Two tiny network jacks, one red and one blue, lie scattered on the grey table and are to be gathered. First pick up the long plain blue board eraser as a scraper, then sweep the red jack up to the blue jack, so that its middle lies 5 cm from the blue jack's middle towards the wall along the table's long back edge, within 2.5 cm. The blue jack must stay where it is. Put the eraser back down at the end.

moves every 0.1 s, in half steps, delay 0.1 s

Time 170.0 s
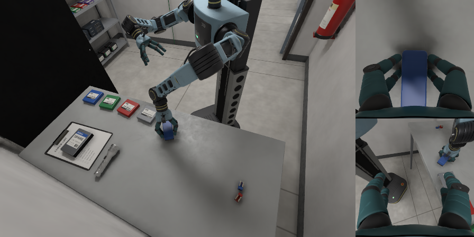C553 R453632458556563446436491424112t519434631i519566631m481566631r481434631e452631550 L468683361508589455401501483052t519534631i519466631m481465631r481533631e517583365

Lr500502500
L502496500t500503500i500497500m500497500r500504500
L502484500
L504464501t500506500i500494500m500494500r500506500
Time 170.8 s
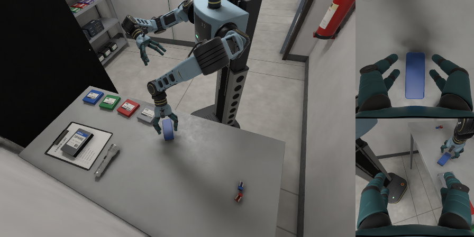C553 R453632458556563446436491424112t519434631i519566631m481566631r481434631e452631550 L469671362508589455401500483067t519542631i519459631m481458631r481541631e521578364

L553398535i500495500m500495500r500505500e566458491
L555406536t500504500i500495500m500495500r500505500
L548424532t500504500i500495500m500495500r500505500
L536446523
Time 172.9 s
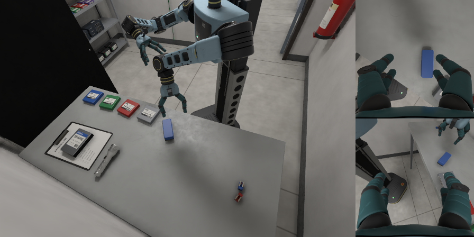C553 R453632458556563446436491424112t519434631i519566631m481566631r481434631e452631550 L480649370508589455402500482082t519549631i519451631m481451631r481549631e537567363

done
